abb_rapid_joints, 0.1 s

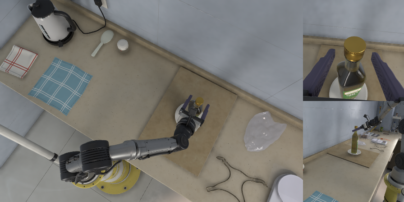R joints 47 16 13 101 89 40 62, 485 -299 263, 87 0 -50, 0 -100 0, 69. Camera 170 -264 1138, 24 15 -96, 51 -86 -1
MoveAbsJ [47.2,16.2,12.7,100.7,89.3,39.5,62.4], vmax, fine, tool0;
g_MoveTo 69.4;

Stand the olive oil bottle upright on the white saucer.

MoveAbsJ [50.5,12.2,11.7,103.9,85.3,42.3,64.9], vmax, fine, tool0;
g_MoveTo 71.5;
